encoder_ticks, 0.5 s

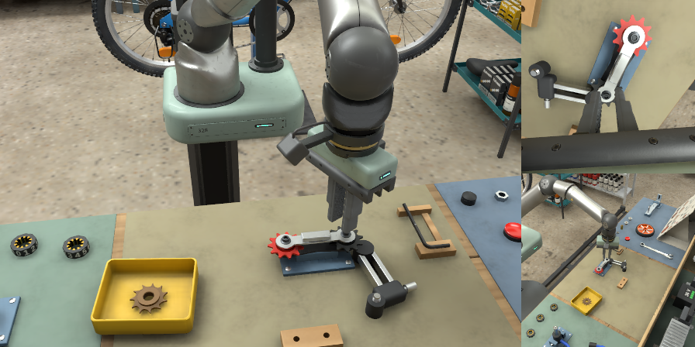R joints -40 46 -47 72 33 75 -124, 636 152 951, 0 0 -100, -88 -48 0, 16. Torso joints 440. Base. Camera 1128 -21 1426, -78 10 -62, 13 99 -1
1590,2570,1517,2871,2419,2904,635,16,440,0,0,2048

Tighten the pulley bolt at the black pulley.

1620,2549,1591,2865,2364,2888,326,16,440,0,0,2048
